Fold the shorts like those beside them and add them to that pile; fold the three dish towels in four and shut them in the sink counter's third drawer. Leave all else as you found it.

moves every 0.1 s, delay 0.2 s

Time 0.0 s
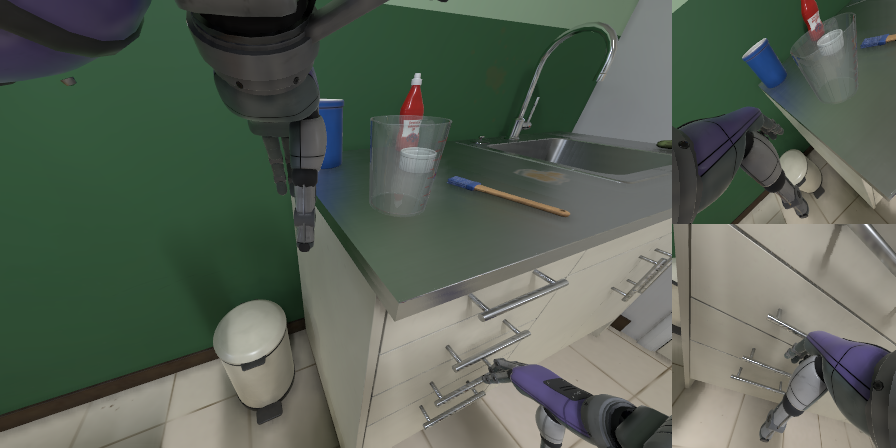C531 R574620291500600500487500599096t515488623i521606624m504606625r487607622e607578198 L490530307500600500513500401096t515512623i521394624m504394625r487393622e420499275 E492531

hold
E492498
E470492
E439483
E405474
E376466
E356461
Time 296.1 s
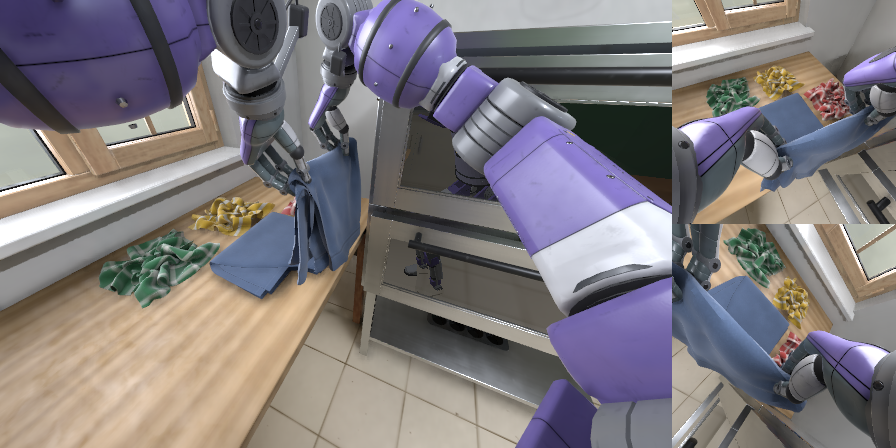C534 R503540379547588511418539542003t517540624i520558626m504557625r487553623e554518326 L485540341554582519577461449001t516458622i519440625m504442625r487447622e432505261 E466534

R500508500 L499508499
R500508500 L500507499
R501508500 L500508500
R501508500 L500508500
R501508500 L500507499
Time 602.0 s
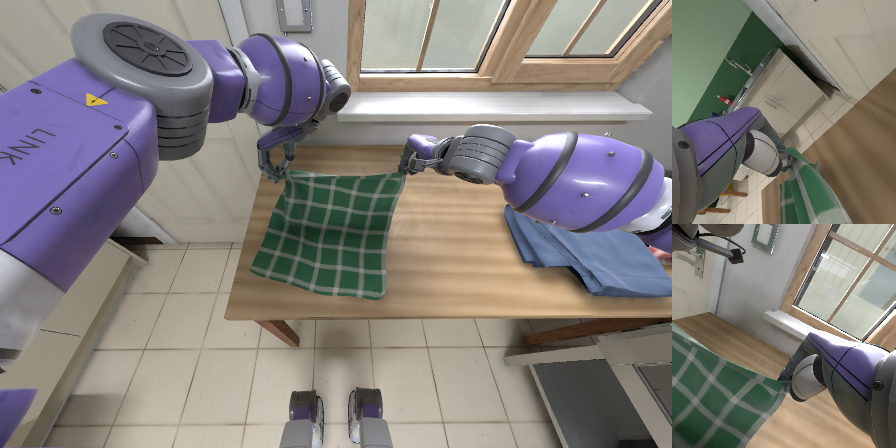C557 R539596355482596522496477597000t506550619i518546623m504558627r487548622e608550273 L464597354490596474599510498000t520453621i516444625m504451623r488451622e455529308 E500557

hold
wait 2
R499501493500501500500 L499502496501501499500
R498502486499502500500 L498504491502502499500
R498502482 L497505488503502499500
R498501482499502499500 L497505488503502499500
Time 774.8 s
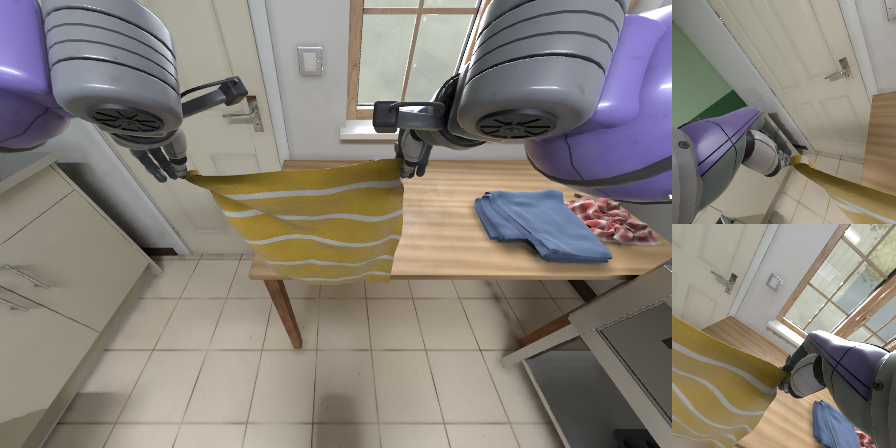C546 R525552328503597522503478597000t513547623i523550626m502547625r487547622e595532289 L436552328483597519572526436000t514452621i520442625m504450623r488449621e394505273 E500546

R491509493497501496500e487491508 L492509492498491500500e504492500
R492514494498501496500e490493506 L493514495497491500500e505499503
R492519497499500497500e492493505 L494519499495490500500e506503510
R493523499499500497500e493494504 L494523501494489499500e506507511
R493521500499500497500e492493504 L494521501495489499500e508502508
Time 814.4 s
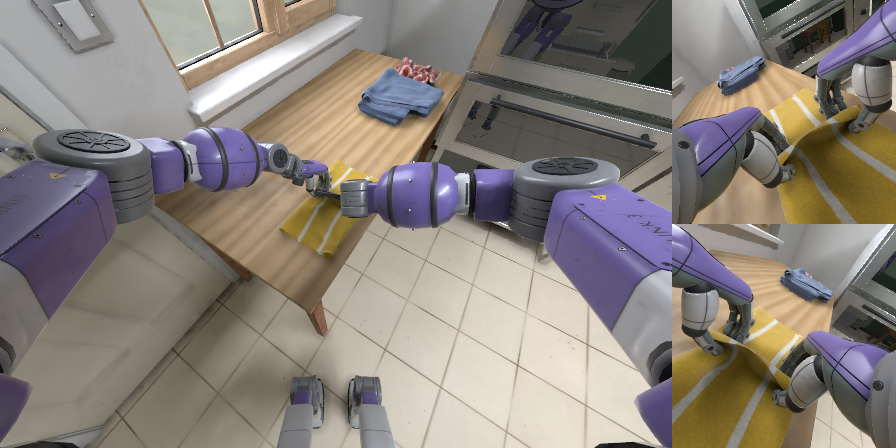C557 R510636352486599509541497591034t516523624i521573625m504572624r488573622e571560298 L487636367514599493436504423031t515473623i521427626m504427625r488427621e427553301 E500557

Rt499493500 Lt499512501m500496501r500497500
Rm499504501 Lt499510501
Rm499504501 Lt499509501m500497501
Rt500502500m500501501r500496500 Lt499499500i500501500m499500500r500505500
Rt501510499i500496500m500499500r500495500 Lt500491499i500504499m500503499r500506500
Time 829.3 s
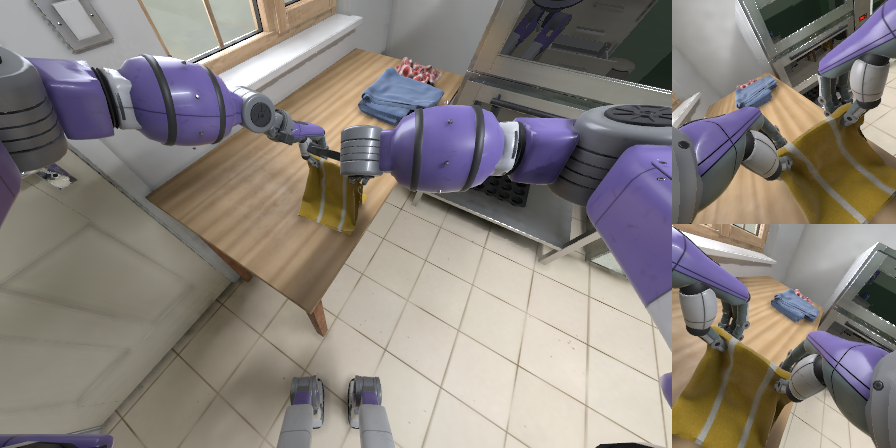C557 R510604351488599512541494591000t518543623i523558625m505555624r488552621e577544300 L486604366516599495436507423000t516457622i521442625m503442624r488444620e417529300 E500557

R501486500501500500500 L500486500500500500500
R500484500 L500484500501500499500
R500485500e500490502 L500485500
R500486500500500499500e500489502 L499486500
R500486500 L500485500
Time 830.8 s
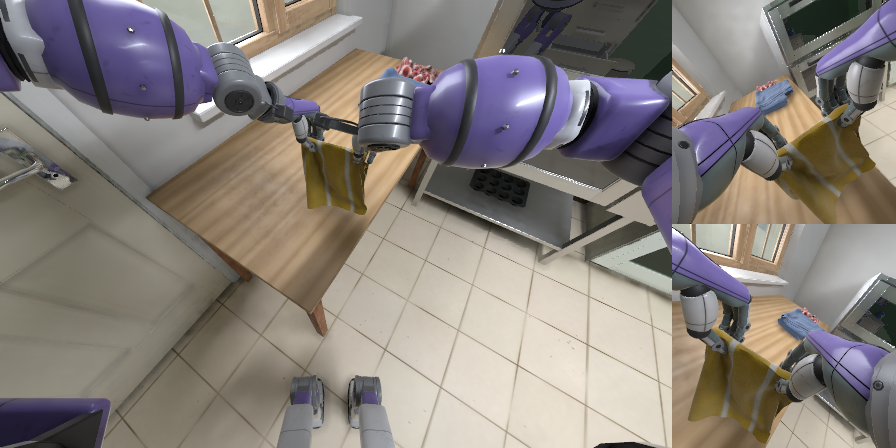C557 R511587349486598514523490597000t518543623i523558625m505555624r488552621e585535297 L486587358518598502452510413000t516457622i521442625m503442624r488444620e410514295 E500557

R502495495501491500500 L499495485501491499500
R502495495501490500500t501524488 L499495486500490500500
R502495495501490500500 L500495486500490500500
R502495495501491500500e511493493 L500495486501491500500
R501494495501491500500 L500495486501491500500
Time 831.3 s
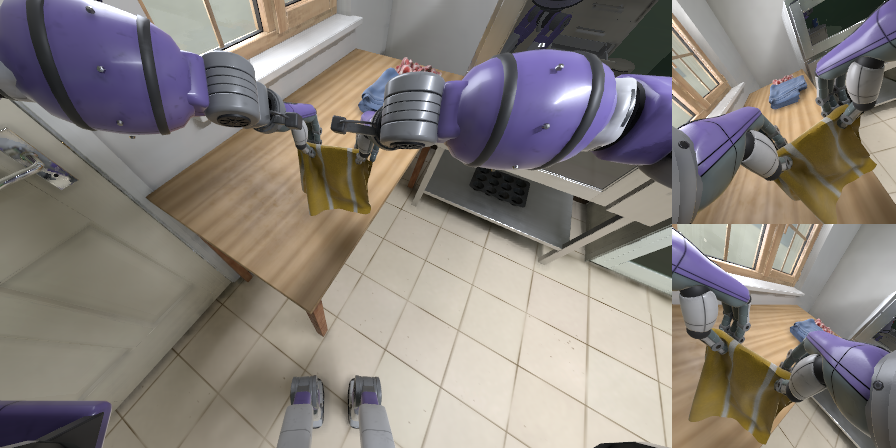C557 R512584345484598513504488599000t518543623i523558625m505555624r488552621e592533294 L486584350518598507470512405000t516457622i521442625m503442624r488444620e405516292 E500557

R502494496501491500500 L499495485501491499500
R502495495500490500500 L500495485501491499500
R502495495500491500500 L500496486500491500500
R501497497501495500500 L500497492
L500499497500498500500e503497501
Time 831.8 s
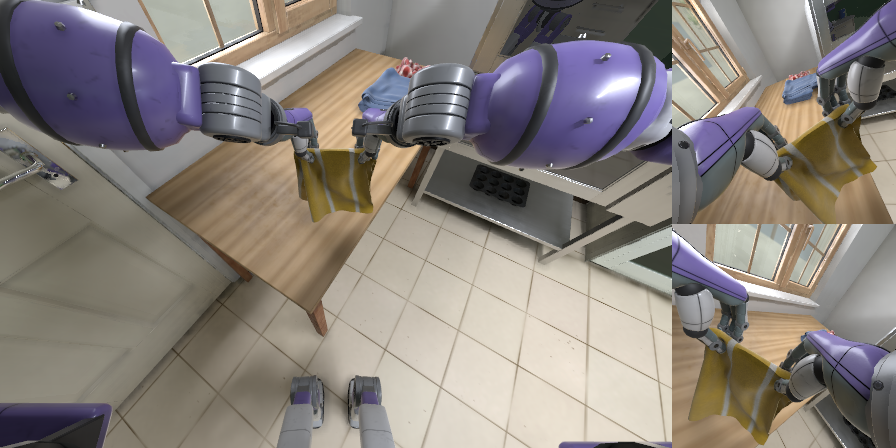C557 R513581343483598511487486598000t518543623i523558625m505555624r488552621e597531290 L485582342517598511486514402000t516457622i521442625m503442624r488444620e404517291 E500557

hold
hold
hold
hold
hold
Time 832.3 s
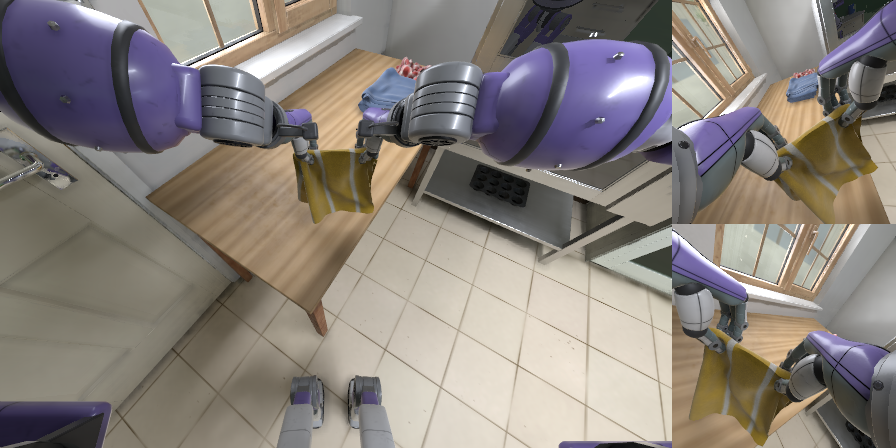C557 R513581343482598512487486598000t518543623i523558625m505555624r488552621e597531289 L485582342517598512487514402000t516457622i521442625m503442624r488444620e404516291 E500557

hold
hold
hold
hold
hold
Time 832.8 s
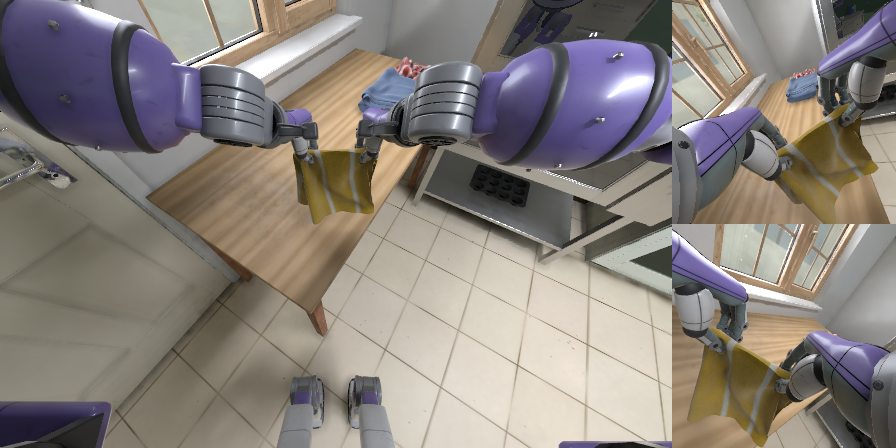C557 R513581343482598512487486598000t518543623i523558625m505555624r488552621e597531289 L485582342517598512487514402000t516457622i521442625m503442624r488444620e404516291 E500557

hold
hold
hold
hold
hold
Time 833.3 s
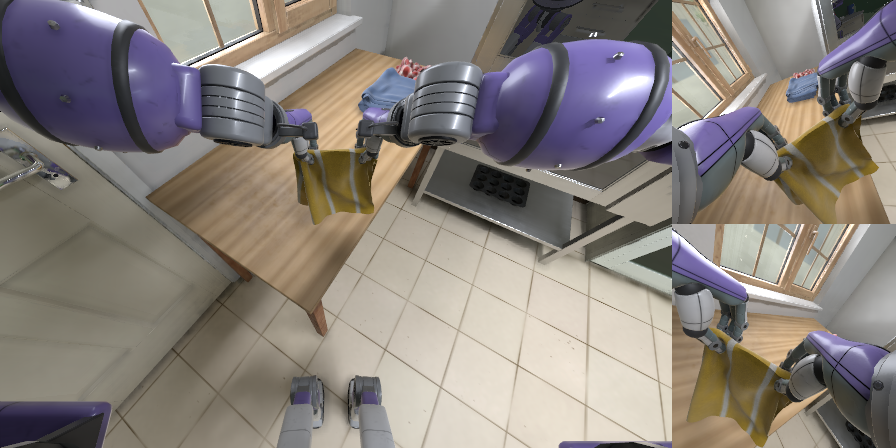C557 R513581343482598512487486598000t518543623i523558625m505555624r488552621e597531289 L485582342517598512487514402000t516457622i521442625m503442624r488444620e404516291 E500557

hold
hold
hold
hold
hold
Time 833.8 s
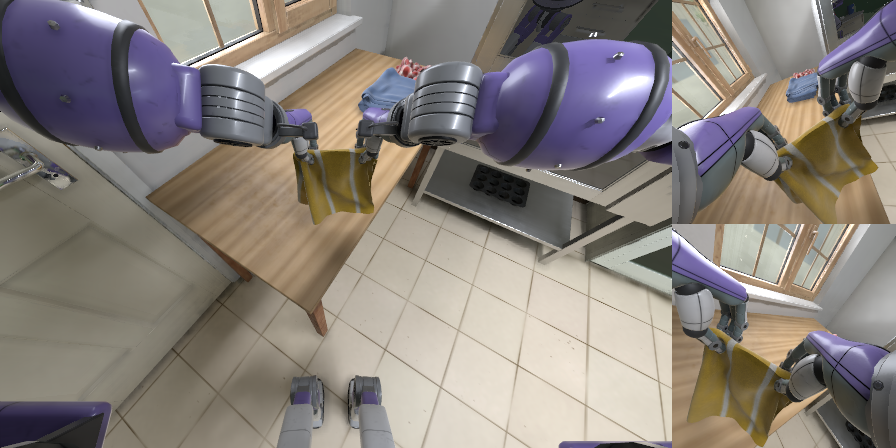C557 R513581343482598512487486598000t518543623i523558625m505555624r488552621e597531289 L485582342517598512487514402000t516457622i521442625m503442624r488444620e404516291 E500557

hold
hold
hold
hold
hold
hold
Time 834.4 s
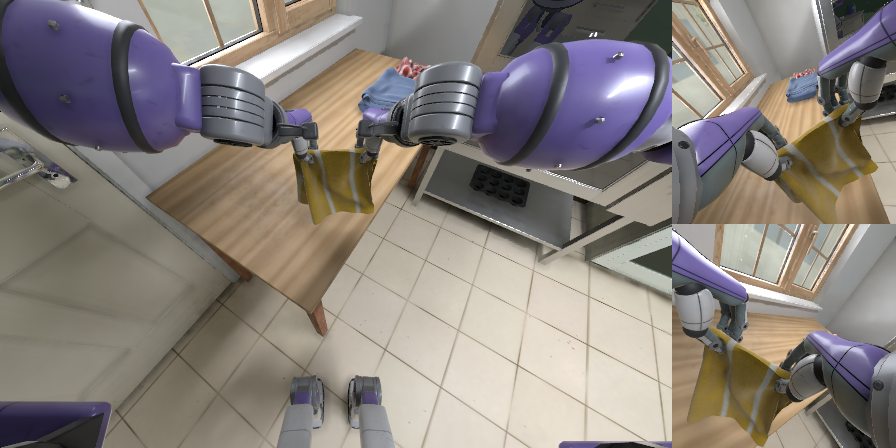C557 R513581343482598512487486598000t518543623i523558625m505555624r488552621e597531289 L485582342517598512487514402000t516457622i521442625m503442624r488444620e404516291 E500557

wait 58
B499499504
B498497511
B497496520
B495494528
B493492536
B492490545
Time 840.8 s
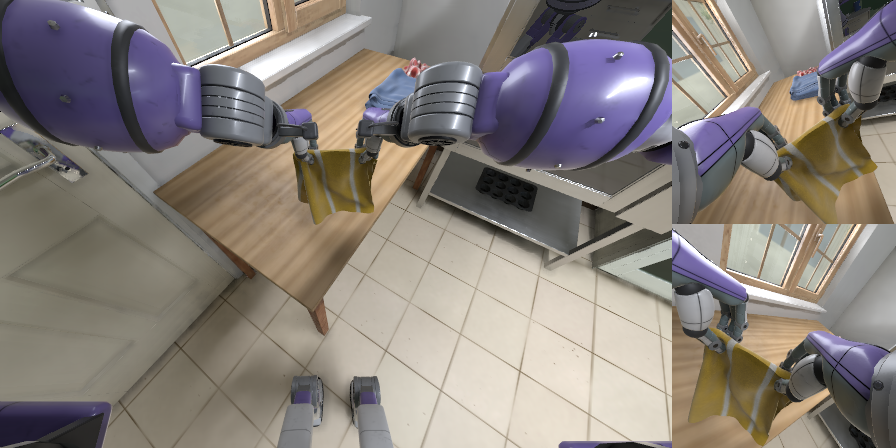C557 R513581343482598512487486598000t518543623i523558625m505555624r488552621e597531289 L485582342517598512487514402000t516457622i521442625m503442624r488444620e404516291 E500557

B491489551
B490487558
B489486563
B488484570
B488483574
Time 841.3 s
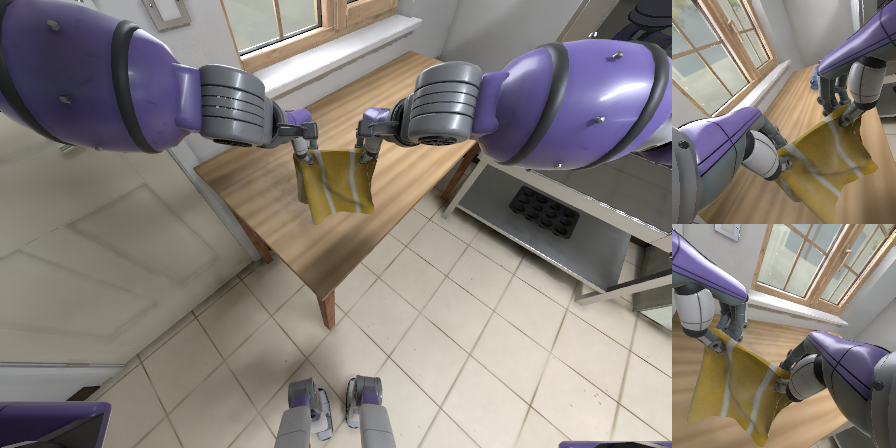C557 R513581343483598512487486598000t518543623i523558625m505555624r488552621e597531289 L485582342517598512487514402000t515457622i521442625m503442624r488444620e404516291 E500557

B487482578
B487482581
B486482582
Rm500493497 B486481584
B486481583
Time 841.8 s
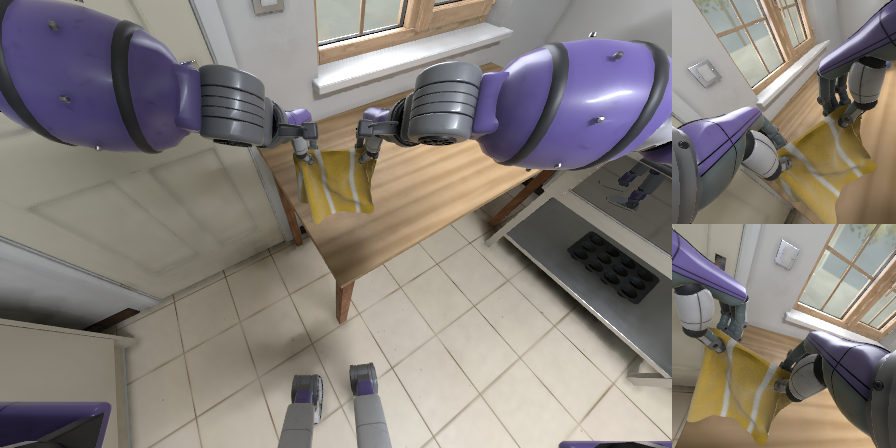C557 R513581343483598512487486598000t518543623i523558625m505555624r488552621e597531289 L485582342517598512487514402000t515457622i521442625m503442624r488444620e404516291 E500557

Rr500499500 Lm501507497 B486481583
R501500501i497482493 B486481583
B486481583
B487482579
B488483576
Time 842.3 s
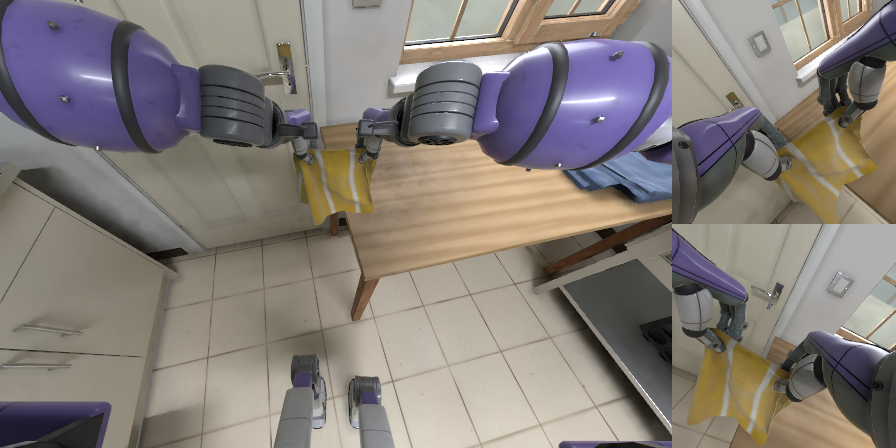C557 R513581343483598512487486598000t518543623i521558625m504554624r488551621e597531290 L485581342517598512487514402000t515457622i521442625m504442624r488444620e404516291 E500557

B488484571
B489485566
B490487561
B491488555
B492490546
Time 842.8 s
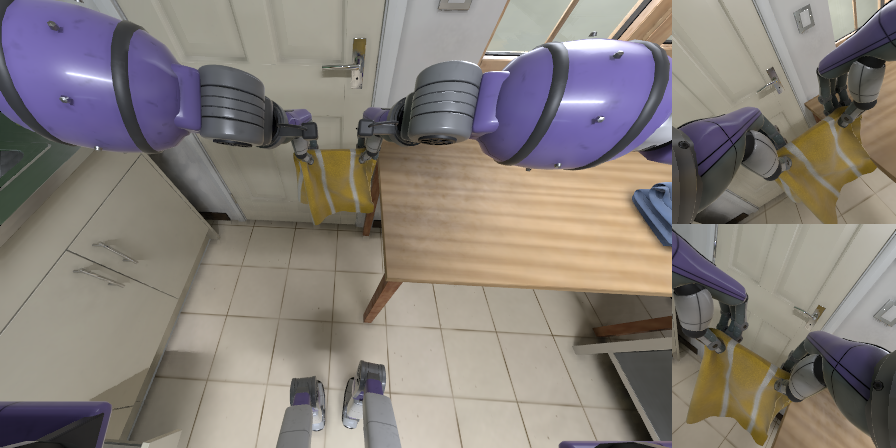C557 R513581343482598512487486598000t518543623i520558626m504554624r488551621e597531290 L485581342517598512487514402000t515457622i521442625m504442624r488444620e404516291 E500557

B493491539
B494493532
B495495524
B497497516
Rt501524488 B499498508
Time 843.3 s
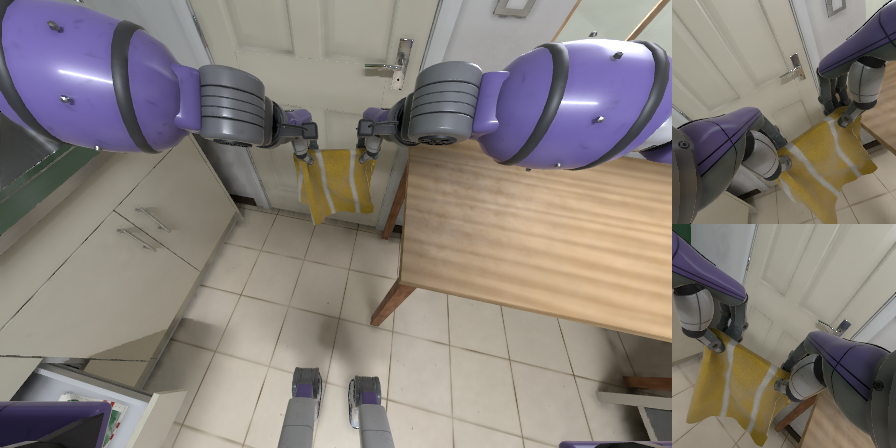C557 R513581343482598512487486598000t518543623i520558626m504553624r488551621e597531290 L485581342517598512487514402000t515457622i521442625m504442624r488444620e404516291 E500557

B499500505
B498501509
B495502517
B493503525
B491505533
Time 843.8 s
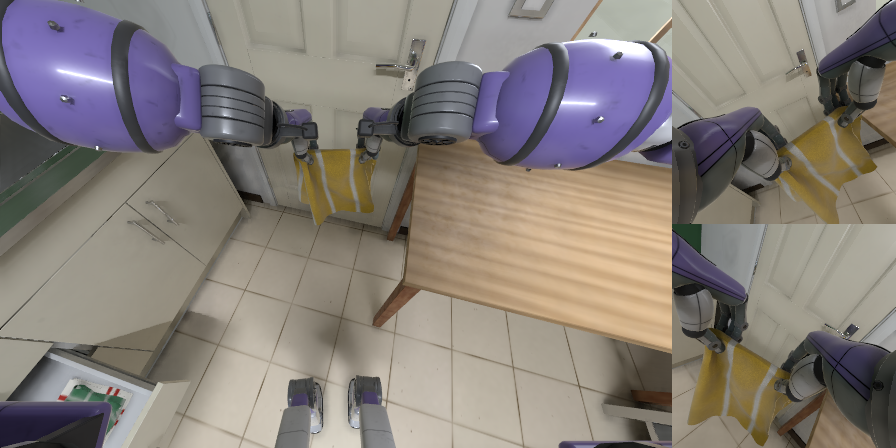C557 R513581343482598512487486598000t518543623i520558626m504553624r488551621e597531289 L485582342517598511487514402000t515457622i521442625m504442624r488444620e404516291 E500557

B489505541
B487506548
B485506554
B484507560
B482507566
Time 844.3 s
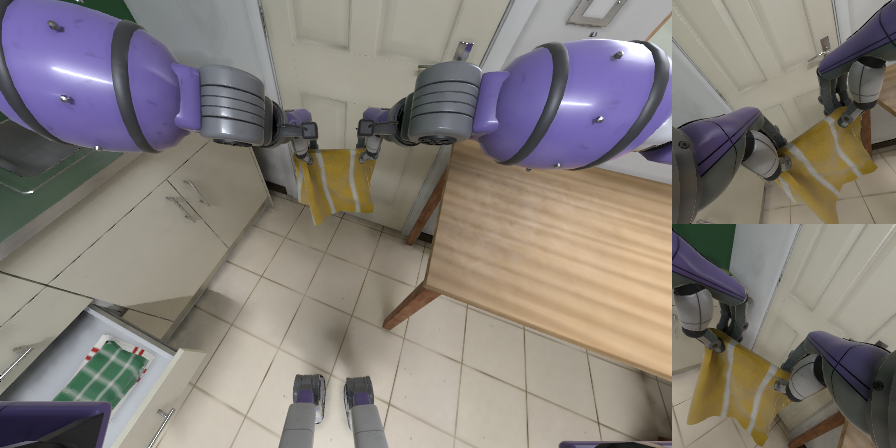C557 R513581343482598512487486598000t518543623i520558626m504553624r488551621e597531289 L485582342517598512487514402000t515457622i521442625m504442624r488444620e404516291 E500557

Lt504478490 B481508571
B480508575
B479509578
Li499516494 B477509583
B477510585
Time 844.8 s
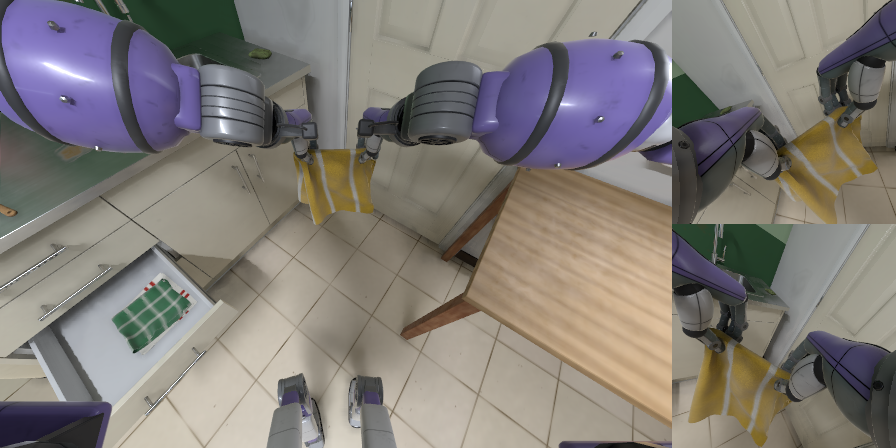C557 R513581343482598511487486598000t518543623i520558626m504553624r488551621e597531289 L485582342517598512487514402000t515457622i521442625m504442625r488444620e404516291 E500557

Lt504478489m500508497 B477510586
B477509584
Rt500524488 B477509584
Lt504477489m501509496 B477509584
B477509584
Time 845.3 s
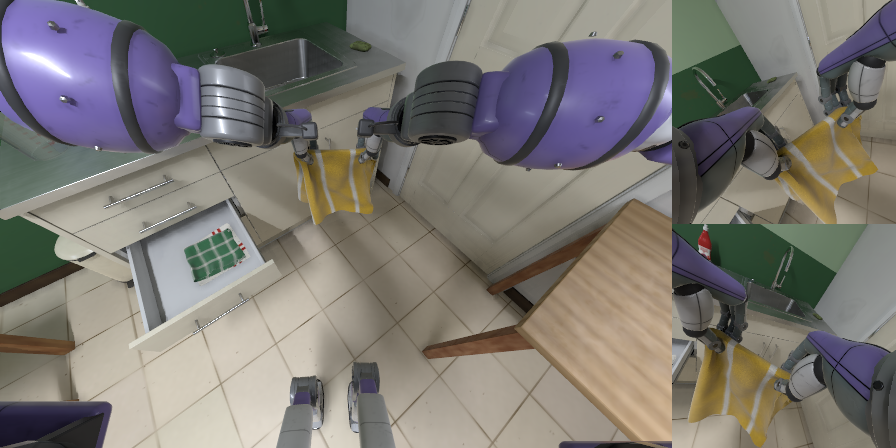C557 R513581343482598511487486598000t519544623i520558626m504553624r488551621e600531287 L485582342517598512487514402000t514457622i521442625m503442625r488444620e407516295 E500557

B478509580
B479509577
Li499517493 B481508571
B482507569
B483507563
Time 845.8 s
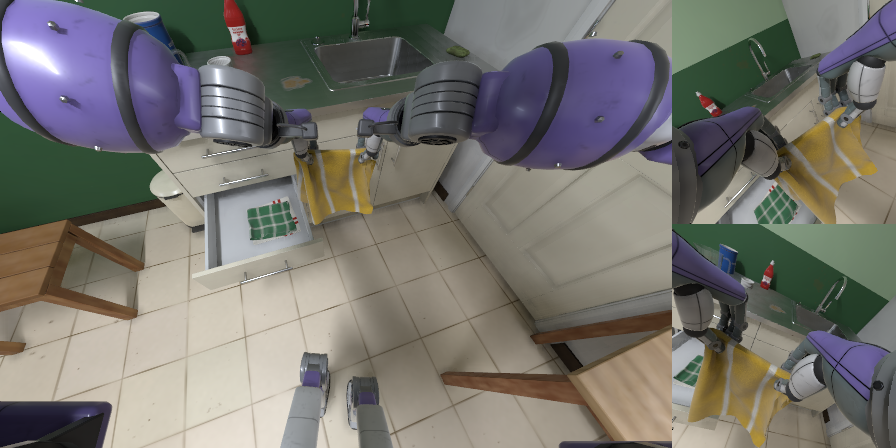C557 R513581343483598512487486598000t519544623i520558626m504553624r488551621e597531290 L485582342517598512487514402000t514457622i521442625m504442625r488444620e404516291 E500557

Ri500481492 B484507558
B486506551
B488505544
B490504537
B493504530
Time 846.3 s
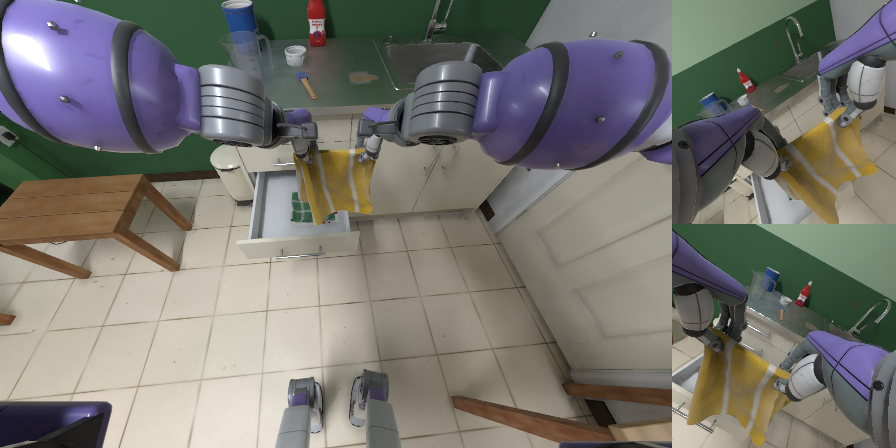C557 R513581343483598512487486598000t520544623i523558626m504553624r488551621e597531290 L485582342517598512487514402000t514457622i521442625m504442625r488444620e404516291 E500557

B495503522
Rm500495498 B496502513
hold
hold
Rr500499500
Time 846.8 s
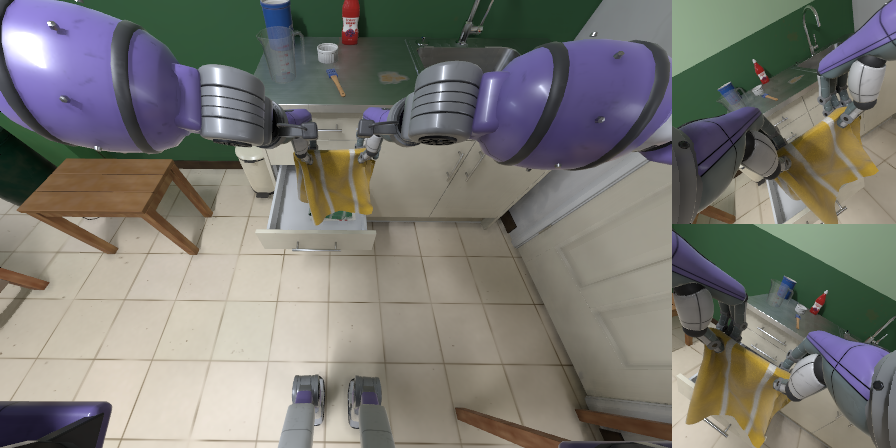C557 R513581343483598512487486598000t520544623i523558626m504552624r488551621e597531290 L485582342517598512487514402000t514457622i521442625m504442625r488444620e404516291 E500557

Rm501495498
hold
hold
Rt499525488
hold
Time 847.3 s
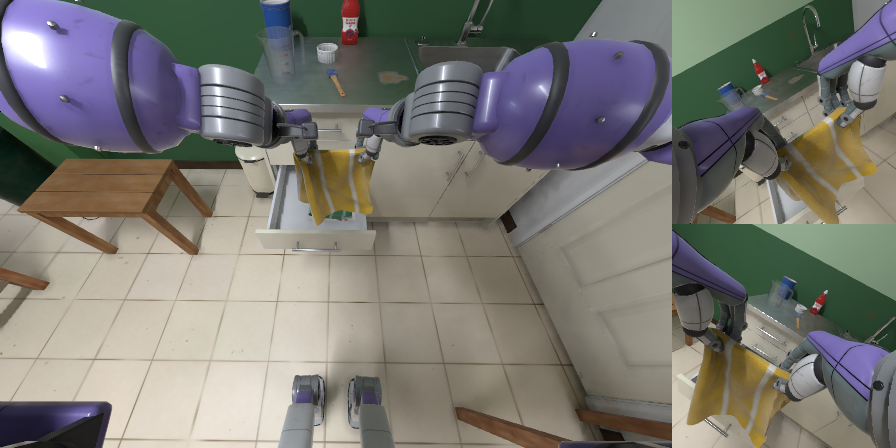C557 R513581343482598512487486598000t520544623i523558626m504552624r488550621e597531290 L485581342517598512487514402000t514457622i521442625m504442625r488444620e404516291 E500557

Rm500495497
hold
hold
hold
hold
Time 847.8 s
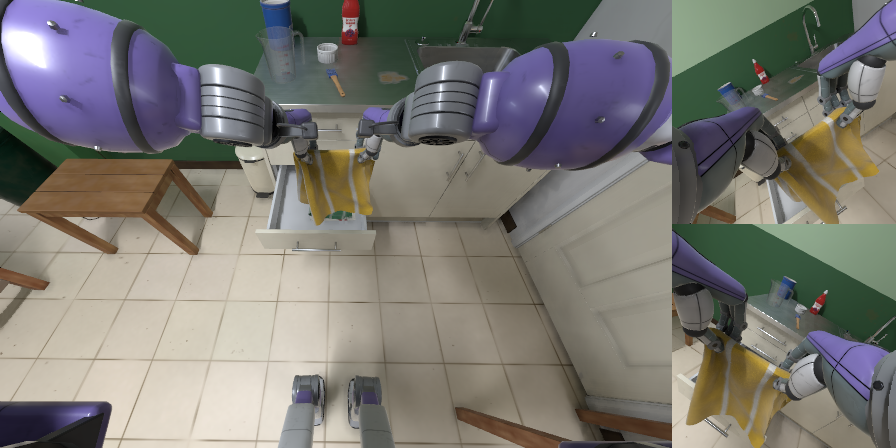C557 R513581343482598512487486598000t521544623i523558626m504552624r488550621e597531289 L485581342517598512487514402000t514457622i521442625m504442625r488444620e404516291 E500557

hold
hold
hold
hold
hold
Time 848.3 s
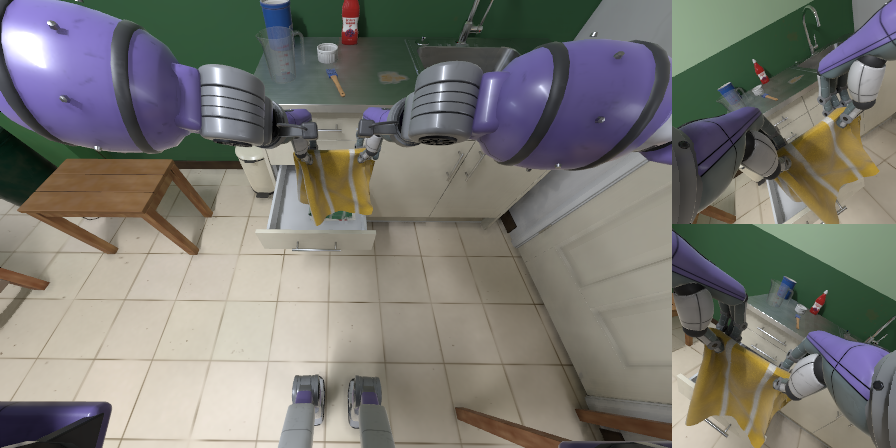C557 R513581343482598512487486598000t521544623i523558626m504552624r488550621e597531289 L485582342517598512487514402000t514457622i521442625m504442625r488444620e404516291 E500557

hold
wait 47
R500502500 L500502500
R500506500e501514501 L500506500e497516501
R500511500499500500500e501525502 L500511500499500500500e494528502
R500515500e502532503 L500515499e493534503
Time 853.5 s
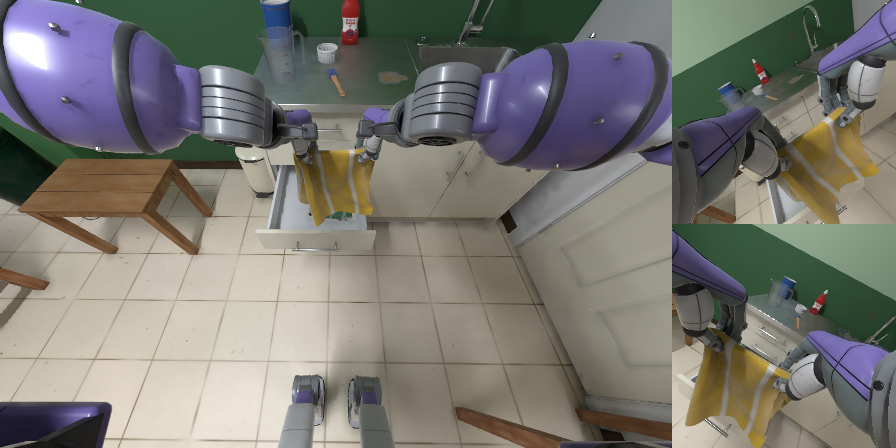C557 R513582343482598512487486598000t521544623i523558626m504552624r488550621e597532289 L485582342517598512487514402000t514457622i521442625m504442625r488444620e404518291 E500557

R500515500e502532503 L500515500e494535503
R500520499e501537503 L500520500e495540504
R500522500e501537503 L500522500e496540504
R500526500e500539503 L500526500e496542503
R500525500e500538502 L500525500e497540503
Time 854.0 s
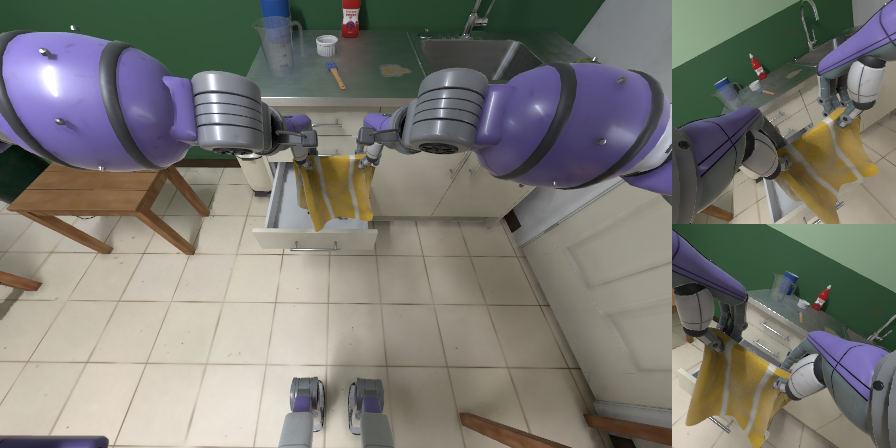C557 R513582338482598511487487598000t521544623i523558626m504552623r488550621e598541286 L485582337517598510487513402000t514457622i521442625m504442625r488444620e401527289 E500557

R500522500e500535502 L500523500e498537502
R500519500e500530502 L500519500e498532502
R500520500e499530502 L500520500e499531502
R500518500e499527502 L500518500e499528502
R500519500e499527502 L500519500e499529502
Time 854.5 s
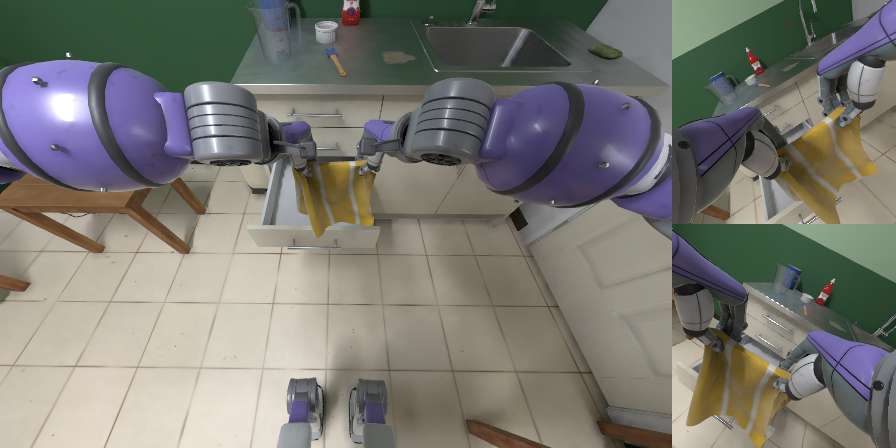C557 R513582334482598511487487598000t521544623i523558626m504552623r488550621e598547284 L485582334517598511487513402000t514457622i521442625m504442625r488444620e400534286 E500557

R500521500e499529502 L500521500e499531502
R500521500e499530502 L500521500e499531502
R500522500e499530501 L500522500e500532501
R500521501e499528501 L500521501e500529501
R500520501e499526501 L500520501e500527501
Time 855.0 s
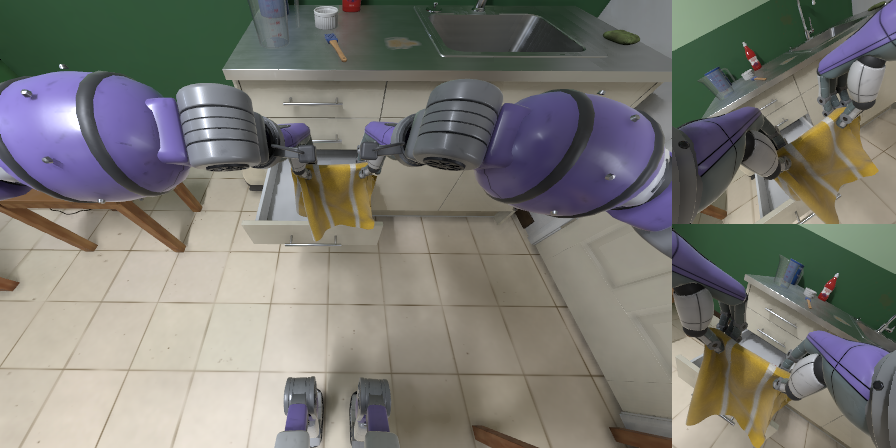C557 R513581331482598511487487598000t521544623i523558626m504552623r488550621e597550282 L485581331517598511487513402000t514457622i521442625m504442625r488444620e399539284 E500557

R500520500e499526501 L500519500e500527501
R500522500e499528501 L500522500e500529501
R500521500e499528501 L500521500e500529501
R500520500e499526502 L500520500e500528502
R500521500e499527502 L500521500e500529502
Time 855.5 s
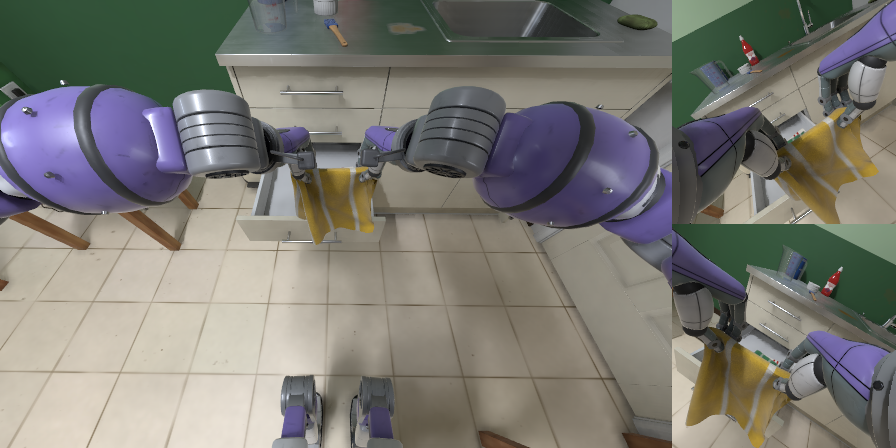C557 R513582329482598511487487598000t521544623i523558626m504552623r488550621e597554280 L485582329517598511487513402000t514457622i521442625m504442625r488444620e399543283 E500557

R500523500e498530501 L500523500e501531502
R500524500e498531501 L500525500e501532501
R500522500e498528502 L500522500e501529502
R500521500e498528502 L500521500e501529502
R500520500e498527503 L500520500e501529503
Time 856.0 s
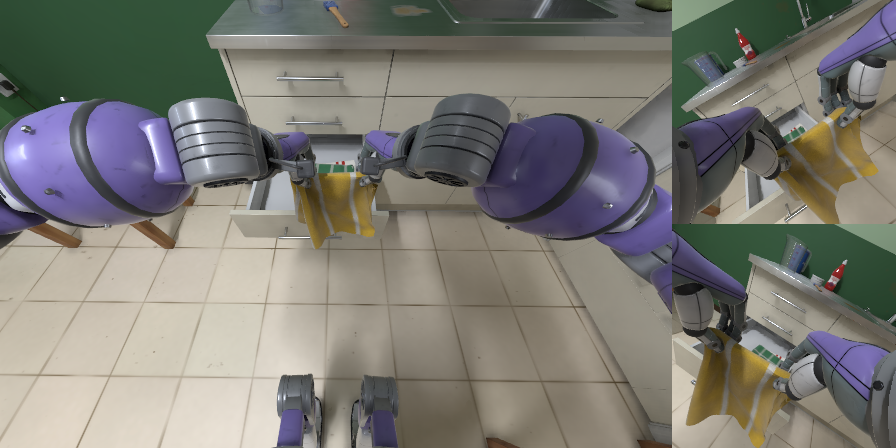C557 R513582326482598511487487598000t521544623i523558626m504552623r488550621e596556277 L485582326517598511487513402000t514457622i521442625m504442625r488444620e400546280 E500557

R500522500e498529503 L500523500e501531503
R500522501e498531503 L500522501e501532503
R500523500e497531503 L500522501e501532503
R500522500e497530503 L500522500e502532503
R500522500e497531503 L500522500e502533503
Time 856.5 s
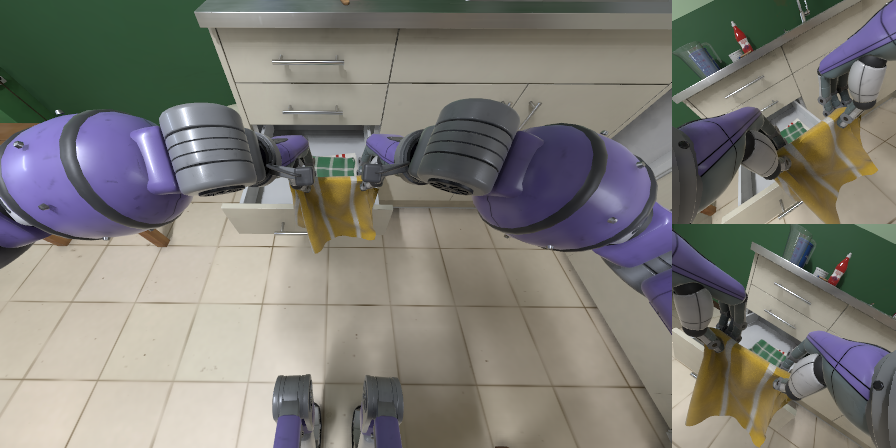C557 R513581323482598511487487598000t521544623i523558626m504552623r488550621e595561276 L485581323517598511487513402000t514457622i521442625m504442625r488444620e400551279 E500557

R500520500e497530504 L500520500e502531504
R500520500e497530504 L500520500e502531504
R500522500e496532504 L500522500e503534504
R500520500e495533505 L500521500e504535504
R500517500e494532506 L500518499e504534506
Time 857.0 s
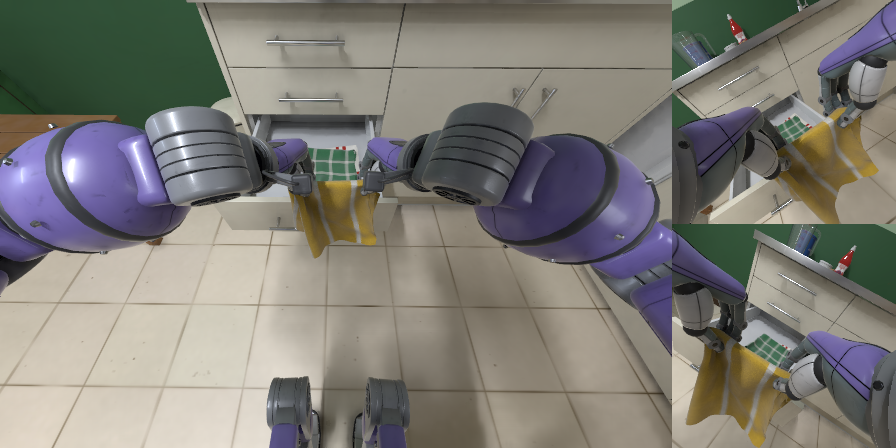C557 R513579319482598511487487598000t520544623i523558626m504552623r488550621e594565274 L485580319517598511487513402000t514457622i521442625m504442625r488444620e401556277 E500557

R500514500e494529508 L500513500e505531507
R500510500e494523505 L500509500501500500500e505524505
R500506500501500500500e494517501 L500506500e505518501
R500502500e496510499 Le504512499
Re497504499 L500501499
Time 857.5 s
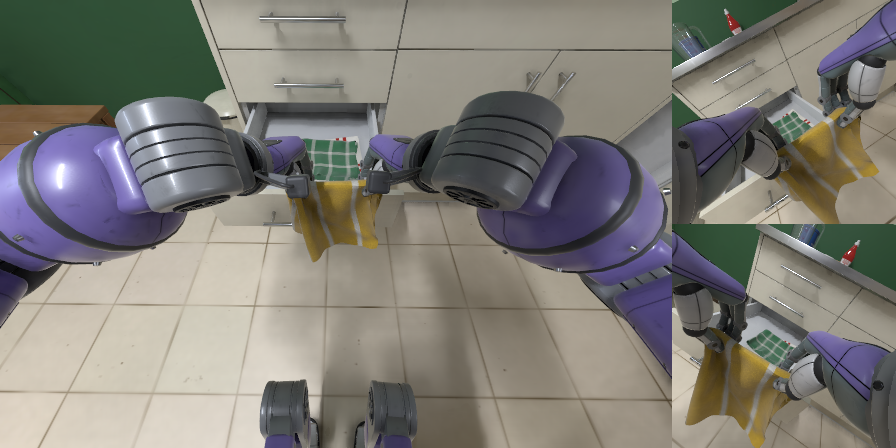C557 R513575316482598511487486598000t521544623i523558626m504552623r488550621e591568273 L485576315517598512487514402000t514457622i521442625m504442625r488444620e403560275 E500557

hold
L500501500
hold
hold
hold
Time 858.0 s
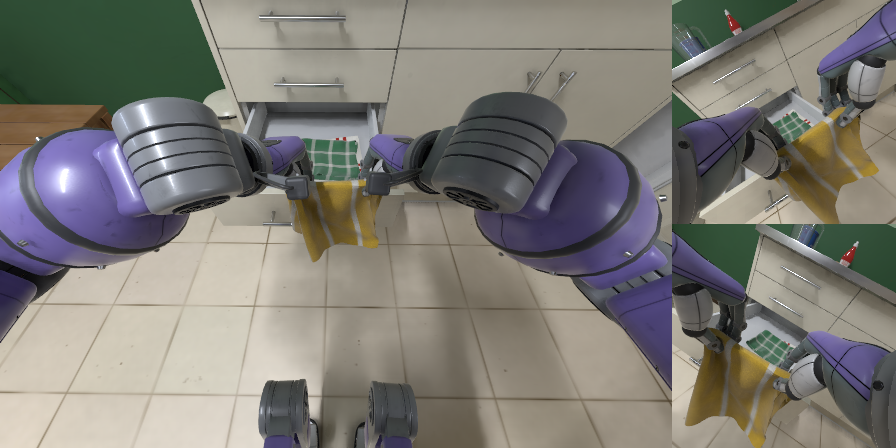C557 R513575316482598512487486598000t520544623i523558626m504552623r488550621e590569272 L485576315517598512487514402000t514457622i521442625m504442625r488444620e404561275 E500557

hold
hold
hold
B507502500
B521506499
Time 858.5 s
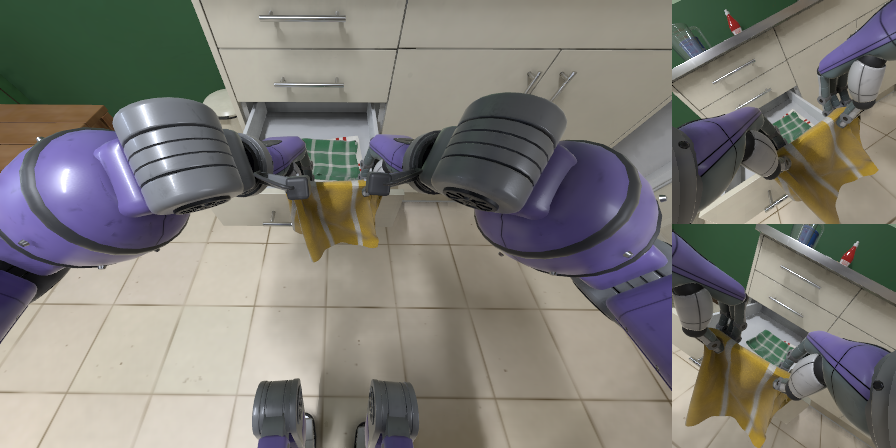C557 R513575316482598512487486598000t520544623i523558626m504552623r488550621e590569272 L485576315517598512487514402000t514457622i521442625m504442625r488444620e404561275 E500557

B536511497
B545513497
B544513497
B535510498
B520506499
